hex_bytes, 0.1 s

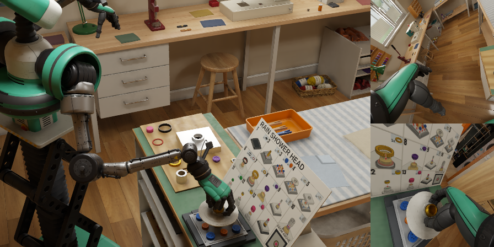R 109 1089 1135, -1 100 0, 87 1 -49, 41, tips 15 18 124, 24 74 125, 6 74 125, -10 43 56, -22 42 51. L -328 784 1880, 0 100 0, -61 0 -79, 96, tips 15 12 123, 21 -106 124, 4 -106 125, -13 -107 122, -28 -104 102. Base. Camera 1189, 0 56 83, 100 0 0

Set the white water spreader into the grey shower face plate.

7F57FF88C800800800B9B800800800800800800800800800800800800800800800800800800800800800000800800800800800800800800800800800800800800800800800800
